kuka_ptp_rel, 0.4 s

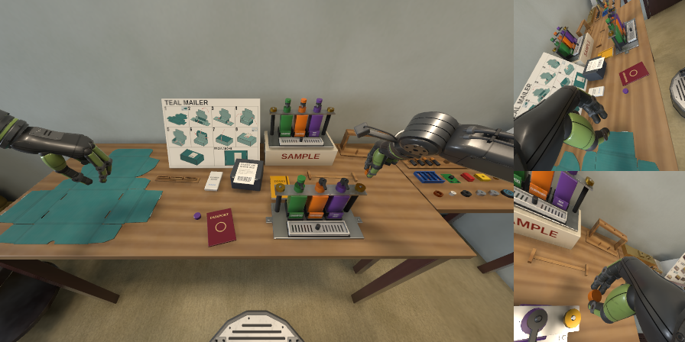R joints 116 69 -111 116 61 -77 75, 492 -350 179, 4 -2 -100, 90 -43 4, 16, tips 15 29 125, 24 60 125, 6 60 125, -10 42 56, -22 42 51. L joints 97 84 -76 95 121 -85 -46, 399 398 238, 0 0 -100, -47 88 0, 14, tips 15 -32 124, 23 -61 126, 7 -61 125, -10 -40 66, -21 -39 59. Torso joints 362. Base. Head 0 43. Camera 104 0 536, 73 0 -68, 0 -100 0

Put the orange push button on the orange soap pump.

R: PTP_REL {A1 2.49, A2 -13.40, A3 3.86, A4 6.48, A5 5.65, A6 -9.01, A7 14.55}
R: GRIP(1.0)
L: PTP_REL {A1 -0.08, A2 0.05, A3 -0.06, A4 0.06, A5 -0.01, A6 0.13, A7 -0.06}
SET_torso({t1 0.8})
